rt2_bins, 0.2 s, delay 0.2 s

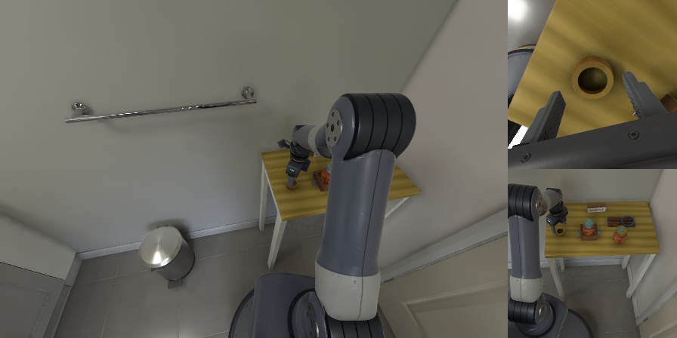R 530 80 55, 1 0 -100, 94 -35 1, 70. Base. Camera 18 166 675, 65 10 -75, 16 -99 0

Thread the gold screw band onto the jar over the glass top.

0 128 127 119 128 128 128 94 128 128 128
